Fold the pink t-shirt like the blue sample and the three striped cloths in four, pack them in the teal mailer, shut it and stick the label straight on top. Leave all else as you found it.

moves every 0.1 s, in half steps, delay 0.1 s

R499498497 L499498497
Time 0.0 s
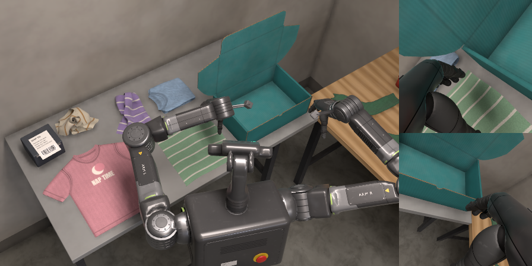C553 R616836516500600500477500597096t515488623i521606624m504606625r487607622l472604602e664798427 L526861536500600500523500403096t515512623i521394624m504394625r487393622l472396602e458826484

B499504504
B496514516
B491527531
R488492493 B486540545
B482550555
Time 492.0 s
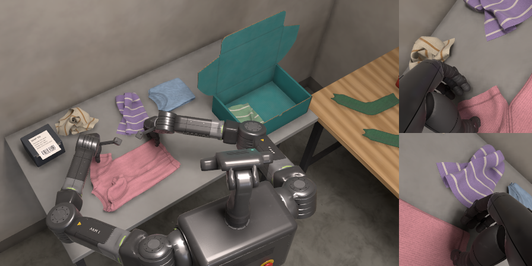C553 R465886528503600495448506585043t515518624i521576625m504576625r487576622l472578609e554832492 L413886509500600497521497402043t515482624i521424625m504424625r487424622l472422609e411829408

R501514503 L509512499
Re498498499
L504502500
hold
hold
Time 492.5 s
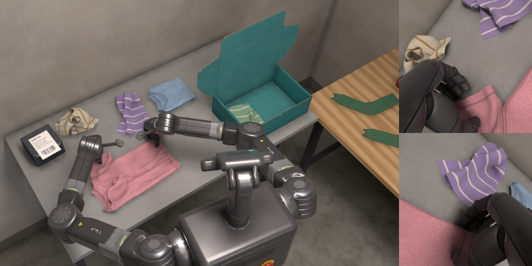C553 R464887529503600496448505585042t515518624i521575625m504576625r487576622l472578609e554832492 L414888509500600497521497402043t515482624i521425625m504425625r487424622l472422609e412830408

Rt500506500i500496500m500495500r500495500l500494500 Lt500495500i500504500m500505500r500506500l500505500
hold
Rt500506500i500495500m500495500r500495500l500494500 Lm500505500r500506500l500505500
Rt500505500i500495500m500495500r500495500l500495500 Lt500496500i500504500m500505500r500506500l501505500
Rt500504500i500495500m500495500r500495500l500495500 Lm500505500r500506500l501505500
Rt500504500i500495500m500495500r500495500l500495500 Lt500497500i500504500m500505500r500506500l500505500
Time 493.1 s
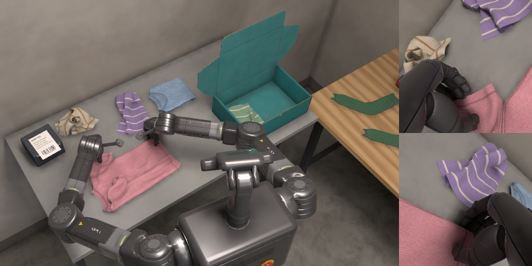C553 R464887529502600496448505585029t515526625i521571625m504569625r487569622l472570609e554832492 L414888509501600497521497402032t515477624i521428625m504432625r487432622l472429609e412830408

Rt500505500i500495500m500495500r500495500l500495500 Lt500497500i500504500m500505500r500506500l500505500
Rt500505500i500494500m500495500r500495500l500495500 Lt500496500i500504500m500505500r500506500l500505500
Rt500505500i500494500m500495500r500495500l500495500 Li500504500m500505500r500506500l500505500
Rt500505500i500494500m500495500r500495500l500495500 Lt500496500i500504500m500505500r500506500l500505500
Rt500505500i500494500m500495500r500495500l500495500 Lt500496500i501505500m500505500r500506500l500505500
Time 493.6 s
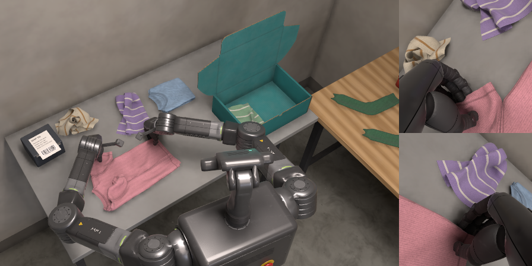C553 R464887529502600496448505585014t515533625i521564626m504560625r487560622l472561609e554832492 L414887509501600497521497402021t515472624i520433625m504440625r487443622l472438609e412830408

Rt500505500i500494500m500495500r500495500l500495500 Lt500496500i501505500m500505500r500506499l500505500
Rt500506500i500493500m500495500r500495500l500495500 Lt500495500i500505500m500505500r500506499l500506500
Rt500506500i500493500m500495500r500495500l501495500 Lt500495500i500505500m500505500r500506500l500506500
Rt500506499i500493499m500494499r500495500l501495500 Lt500495500i500505500m500505500l500506500
Rt500508499i500492499m500494499r500495500l500495500 Lt500495500i500506500m500505500l500506500
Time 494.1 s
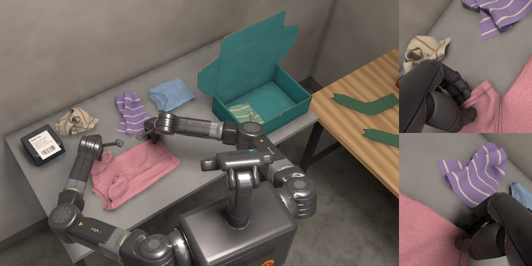C553 R464887529503600495448505585002t515538625i521555626m504554626r487552622l473553609e553832492 L414887509501600497521497402007t515466624i521440626m504448626r487452622l472447610e412830409

Rt500504499i500492498m500493499r500495500l500496500 Lt500495500i500506500m500505500
Ri500493498m500498499 Lt500494500i500506500
Rt502523491i499487495m501492496 L501502498t500493499i500506499
Rt505541480i498481491m501488493 Lt500497499i500507499m500503499
Rt507552469i497474486m501484491 Li500506499
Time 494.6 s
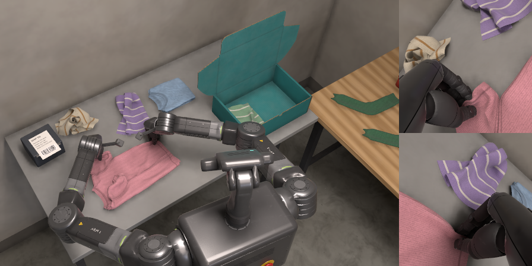C553 R464887529503600495448505585000t515536626i522551626m504552626r487547622l473549609e553832492 L414887509500600497521497402001t515464626i521447626m504450627r487453622l472451609e412830409

Lt500495499
Rm502487492 Lt502477492i498509495m500507496
Rm501486492 Lt505461482i497517491m501511494
Lt507451470i497525486m502515491
Ri497471485 Lt507453471i497526486
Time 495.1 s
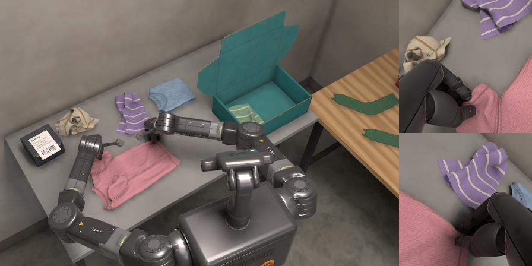C553 R464887529503600495448505585000t515540625i521553627m502549625r487547622l473549609e553832492 L414887509500600497521497402000t515461625i523448626m503451626r487453622l472451609e412830409

Rt507548470
R504504500 L502502496
R505504498502500501500 Lt507454471i497527486
Rt507548470 L502502494
R505504498 L503502493500500500500
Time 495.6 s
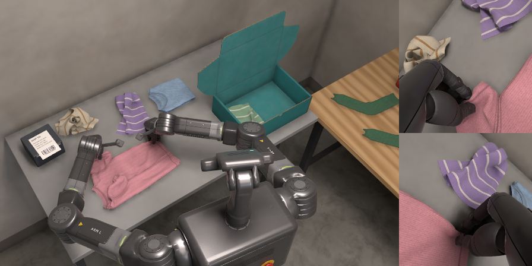C553 R464887528502600496448505585000t515541625i521554627m502549625r487547622l473549609e554832492 L414887509500600497521497402000t515460625i521447626m503451626r487453622l472451609e412830408

R505504498 L503502493i497528485
R506504496 L503502493502500501500
R506504496502502501500 L503502493
R506504496 L501502492
R508504497 L503502493
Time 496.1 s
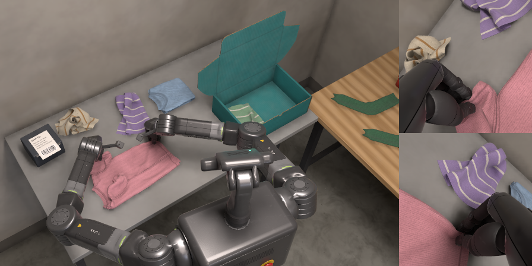C553 R465887528502600497448503586000t515541625i521554627m502549625r487547622l473549609e555832493 L414887507500600498521498402000t515460625i522447626m503451626r487453622l472451609e411830407

L503502493
L503502493
R505504498500500500500
L502502494500500500500
L502502496
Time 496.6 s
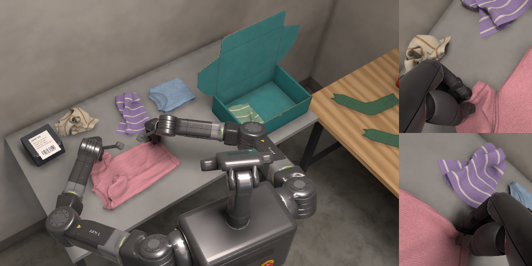C553 R465887528502600497448503585000t515541625i521554627m502549625r487547622l473549609e555832493 L414887507500600498521498402000t515460625i521447626m503451626r487453622l472451609e410830406

R505504498
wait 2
R505502498 L502498496500498500500
R505498498500500500500 L502494494
R505494498502498501500 L503486493502498501500
R506488496 L506478491504496502500
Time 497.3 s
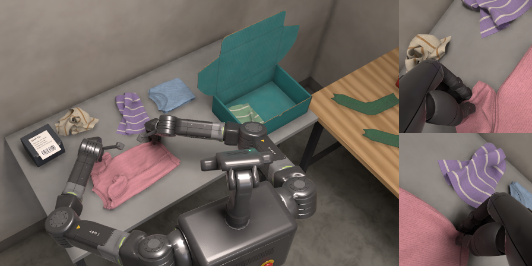C553 R465887528502600498448503585000t515541625i521554627m502549625r487547622l473549609e556832493 L414886506500600499522499402000t515460625i521447626m503451626r487453622l472451609e410830405

R507482494503498503500 L509468489504494502500
R507478492505498504500 L513464484504492502500
R507478492505498504500 L515462480506490502500
R508480490505498504500 L518464477506488500500
R509484489505498504500 L517468474506486502500
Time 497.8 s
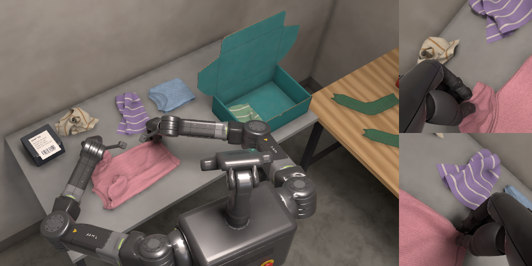C553 R466883526499600501446498584000t515541625i521554627m502549625r487547622l473549609e559832494 L417879502499600503529504404000t515460625i522447626m503451626r487453622l472451609e407828400

R511488489507498505500 L520470473504486502500e490488481
R511490489 L519476475504488502500
R510492491506498502500 L517480479504488502500
R507496492 L513488484502492501500
R506498496502500501500 L510492491500494500500
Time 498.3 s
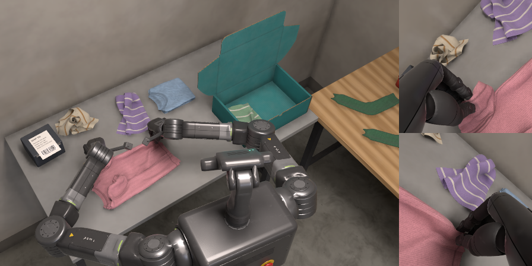C553 R468881524497600506445493583000t516541625i521554627m502549625r487547622l473549609e563832495 L420874497497600507539507408000t515460625i522447626m503451626r487453622l472451609e406827396

L506496496
hold
L503496499
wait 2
R503496497502500501500 L504496495502500501500
L507494492502498501500
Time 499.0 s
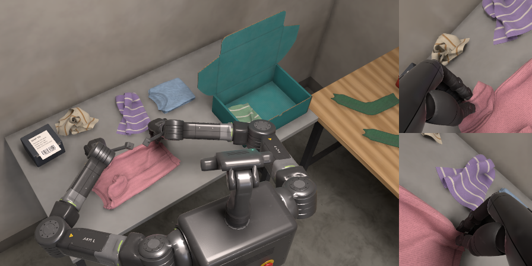C553 R468881524496600506445493584000t516541625i521554627m502549625r487547622l473549609e563832495 L420874496497600506540507408000t515460625i522447626m503451626r487453622l472451609e405826395

R504496495503498503500 L512490487504494502500
R507496494505496504500 L516488483506490502500
R510496491507496505500 L521486474507488505500
R511496489509496506500 L525486469507486505500
R511496489509496506500 L530490465509484506500
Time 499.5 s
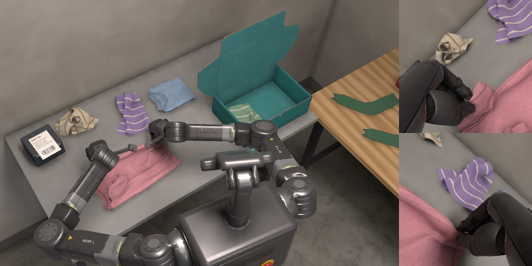C553 R469880523494599509444489582000t516541625i521554627m502549625r487547622l473549609e566833496 L423871492495599510545512412000t515460624i522447626m503451626r487453622l472451609e405827392

R511498489509496506500e520502504 L530496463509482506500
R513500488508496507500 L532504463510482506500
R513500488508496507500 L532506463510484508500
R513500488508496507500 L534512464510484508500e505516498
R513502488509496506500 L536514465510484508500
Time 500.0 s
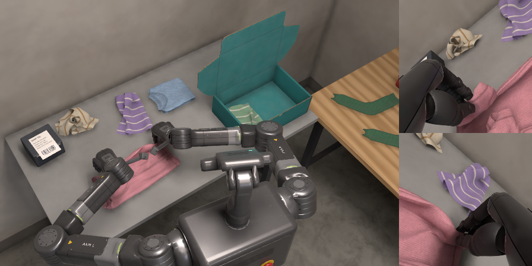C553 R471880520488598516442480579000t516541625i521554627m502549625r487547622l473549609e572835496 L430872484488598517556521420000t515460624i522447626m503450627r487453622l472451609e405831390

R513504488509496506500 L533518468510482508500
R512506487509496506500 L532520470508482507500
R513506488506494507500 L528524473506482507500
R512508487504494506500 L527526476505484504500
R510508491505494504500 L521524480503488503500
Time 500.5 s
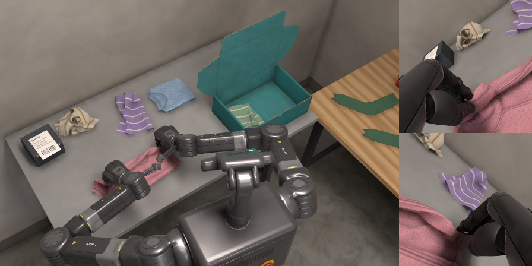C553 R473882518482596522440472575000t516541625i521554627m502549625r487547622l473549609e577838495 L437877477479595522566530431000t515460624i522447626m503450627r487453622l472451609e409838392

R507508492 L515520485499492502500
R506506496504498502500 L511512489500494500500
R505504498501498503500 L507508494500496500500
hold
hold
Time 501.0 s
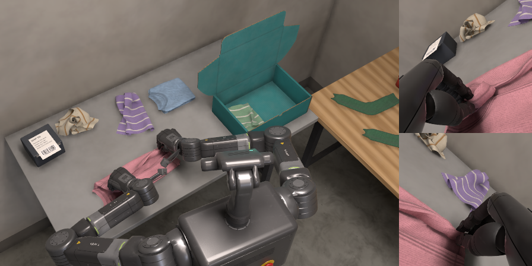C553 R474884517480595523439469573000t516541625i521554627m502549625r487547622l473549609e579839495 L439881474477595521570531436000t515460624i522447626m503450627r487453622l472451609e410841393

L503498499
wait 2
R501498498499500497500t506543475i497473487m503490494r500502500l499502500 L503498499498500499500t506459476i497524488m502513492r500498500l500498500
R500496500t502521490i499492497m502502498r500509500l498510501 L503498497497500497500t503480490i499508495m501500496r500491500l499490501
R500496500495500496500t500493499i499509499m501516501r499519500l499517501 L503498497496500494500t501507499i499490499m501483500r500481500l499483501
R499494502492500493500t499482500i499515499m499515500r500515500l500518500 L504498495493500491500t500517500i499486499m501482499r499477501l500483500
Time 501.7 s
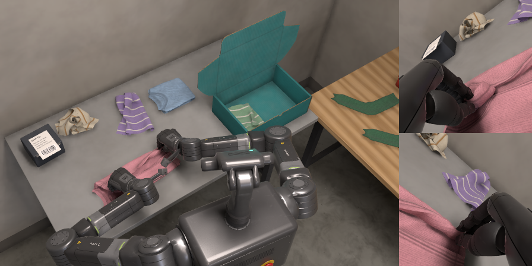C553 R474884517481595523438470573000t516542625i522556627m505553625r487553622l471555610e578839495 L440881474478596520570529435000t515459624i522445626m503447626r487447622l471445610e410841393

R498494504489500491500t499478500i499516498m500517500r501509499l501511499 L506498496491500490500t500521501i499483499m501483499r500486500l501490499
R498492504489500489500t499485500i500510499m500509500r501507500l501508499 L507498494489500489500t500514501i500489500m500493499l501493499
R499492502489500491500t500496500i500502500m500504500 L507498494489500489500t500504500i500496500m500498500l501495499
R499492502490500492500t500501500e486478507 L504498495491500490500
R500496500491500494500m500499500 L504498495494500493500
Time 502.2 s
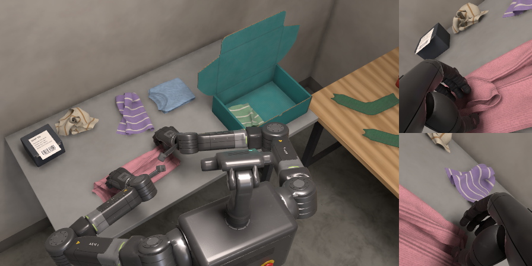C553 R474883517489599513436483575033t515523624i521571626m504571625r488570622l472573609e575835496 L441882472488599511572517433033t515477624i521429625m504429625r487430622l472428609e410840393

R500496500495500496500 L503498497495500496500t500498500i500499500r500502500l500501500e497492503
Lt500493499i500502500m500501500r500504500l500504500
R503496499 Lt501487497i500505499m500503499
Lt501485497i500507499m500504499
Lt501492498r500502500l500502500
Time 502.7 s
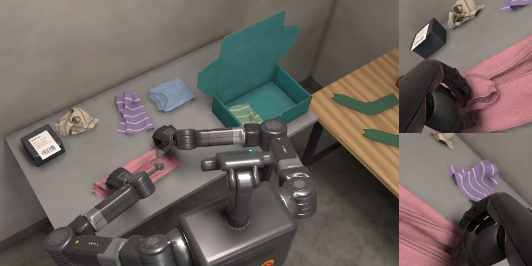C553 R474883517491599511436486576032t515524624i521570626m504570625r488570622l472573609e574833497 L441882472490599509573514433017t516465622i521434624m504432624r487433622l472432609e410839393

Lt500500501i500501500r500502500l500502500
R503496499498500499500t500495500i500505500m500505500r500505500l500505500 L503496499t499504502i500498501m500500501l500501500
R503494499t500494500i500506500m500506500r500507500l500506500 L503492497499502497500t499510502i500494501m500496501r500496500l500496501
R503488497495500496500 L507488494496504494500t499515502i500491501m500492501r500490500l500490500
R505482493492500493500 L509480489492506493500t500516501i500491500m500491500r500489500l500489500
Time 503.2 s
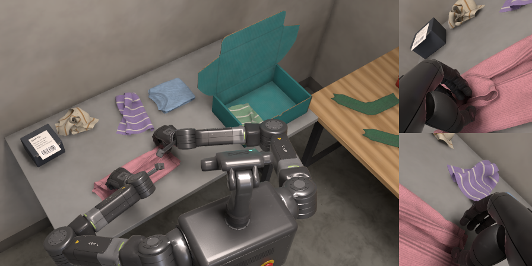C553 R474882517492599509436488576042t515518624i521576626m504575625r488576622l472578609e574833497 L442881471491599508572512432027t515472624i521430625m504429625r487430622l472428610e409839393

R506472490490500492500 L510474487490512492500i500494500
R510464487490498492500 L506466490492518493500t500505500
R511458483492494493500 L499460493492522493500
R515454480494490493500 L494456493494524493500
R514454477495484496500 L490454494495526496500
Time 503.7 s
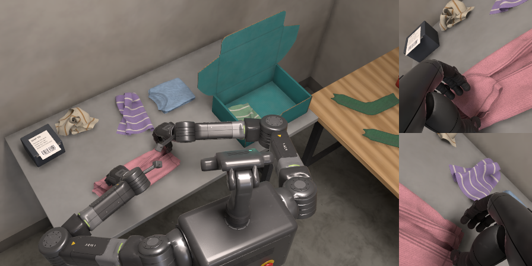C553 R476874514499600502433497574043t515518624i521576626m504576625r488577622l472579609e573827499 L442873469498600502562503421044t515483624i521424625m504423625r487423622l472421609e406833389

R513450479496478498500 L486454492496530498500
R510456480498474499500 L484458491498528499500
R509460482498476499500 L484464491498526499500
R506470485499480497500 L488472493498520499500
R506480490500486500500 L491480496500514500500
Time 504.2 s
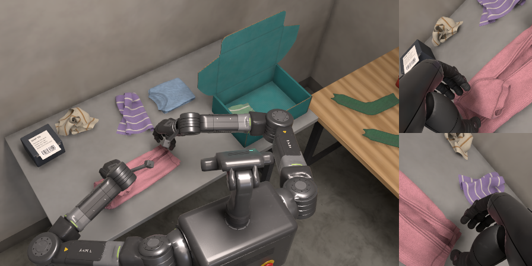C553 R478865509500600500421500561043t515518624i521576626m504576625r488577622l472579609e577822500 L439865467499600500544500410044t515483624i521424625m504423625r487423622l472421609e402825381

R505488493500492500500e506488502 L494488498
L498494499500504500500
hold
L503498499
hold
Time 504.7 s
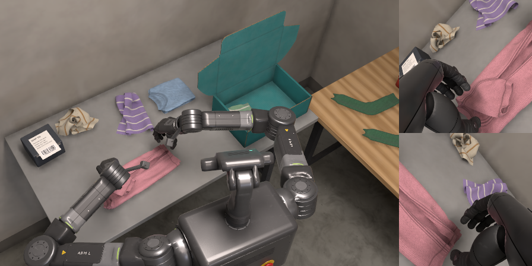C553 R479863508500600500418500557043t515518624i521576626m504576625r488577622l472579609e578821501 L437863467500600500539500408044t515483624i521424625m504423625r487423622l472421609e402824380

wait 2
R500496496500498500500t500501500i500498500m500499500r500498500l500499500 L500498500500502500500t500498500r500502500l500502500
R499496493500494500500 L496498500500506500500t500492499i500503500m500502500
R493496484500488500500 L488498502500512500500t500497500i500501500m500501500
R490494477500482500500l500499500 L483498504500518500500t500492499i500504500m500502500
R485494468500476500500 L476498505500526500500t500503500i500500501m500501500
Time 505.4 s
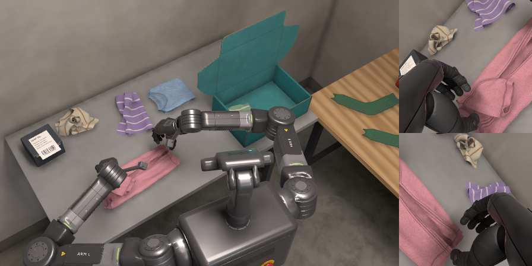C553 R477862505500600500413500549041t515519624i521574626m504575625r488575622l472577609e577821500 L435863468500600499530500405035t515476624i521427625m504425625r487425622l472423609e401823377

R481492462500472500500 L472498506500534500500i500499500
R475494455499468502500 L469500507502536501500t500505501
R472494452499466502500 L469500507502538501500
R470496451500464500500 L471500508500538500500
R470498451500464500500 L473500508500538500500
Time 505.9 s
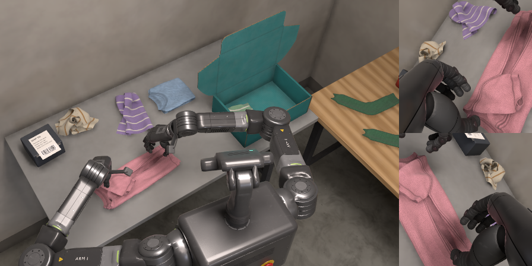C553 R470862495500600500404500527041t515519624i521574626m504575625r488575622l472577609e572821500 L427864470500600500503500400041t515481624i521425625m504426625r487425622l472423609e401821372

R467498450500464500500 L477502510500538500500e497490497
R467498450499464502500e464498494 L477502510502540501500
R464498446500462500500e458496492 L478504511502542501500
R464502446500462500500e455502488 L481506510502542501500
R460506445500462500500e446504484 L482512508500542500500
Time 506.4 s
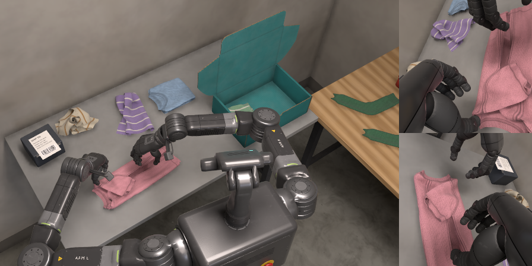C553 R461862483501600500400501495041t515519624i521574626m504575625r488575622l472577609e562821498 L421865472500600500469500405041t515481624i521425625m504426625r487425622l472423609e401820373

R458508444500462500500 L482514508500542500500
R455508445500462500500 L485516509503540499500
R454512444500462500500 L485518509503540499500
R450514443500464500500 L489520506503538499500
R447516444500464500500e429496462 L491520505502534501500
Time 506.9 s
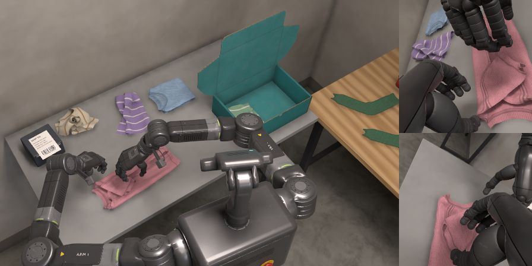C553 R448866468501600500408501461041t515519624i521574626m504575625r488575622l472577609e547823492 L417870475502600501437502422041t515481624i521425625m504426625r487425622l472423609e402823380

R442522442501462498500e419478456 L494522504502530501500
R437530444503462499500e412478447 L496524505501528498500
R438542446503466499500e414500435 L497528503501524498500
R446548457503474499500 L499530502503516499500
R463550468 L502532501502510501500
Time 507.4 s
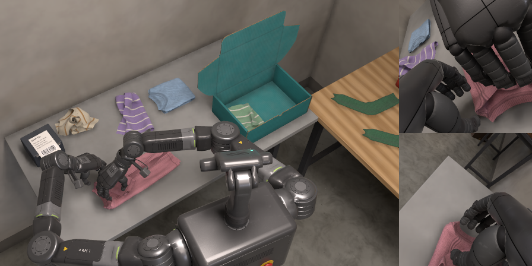C553 R434874457503600502421504438041t515519624i521574626m504575625r488575622l472577609e527821479 L415877476503600502424504436041t515481624i521425625m504426625r487425622l472423609e403827385

R480546481 L503530499
R493536491501500503500 L503524499
R499524497 L502516501
R501510498
L503500499
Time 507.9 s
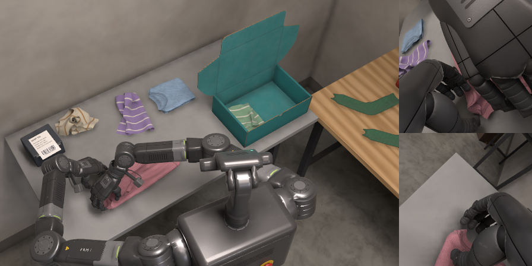C553 R431882455503600502422504437041t515519624i521574626m504575625r488575622l472577609e524826474 L415882476503600502422504437041t515481624i521425625m504426625r487425622l472423609e404830386

hold
hold
hold
R504508500 L505508498
R504518500501500498500 L506518496501500498500
R503526499 L506524496
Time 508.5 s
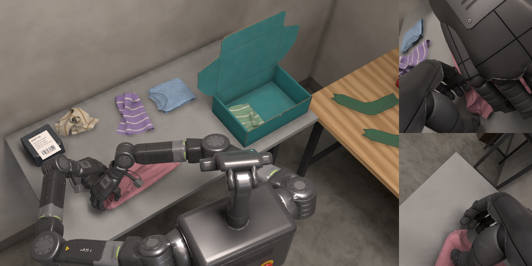C553 R431884455503600503422504437041t515519624i521574626m504575625r488575622l472577609e523827473 L416884475503600502422504437041t515481624i521425625m504426625r487425622l472423609e404831386

R502522496501500498500 L504520495
R503514497 L503514497
hold
Rt500501500i500501500 L503502499500500500500
hold
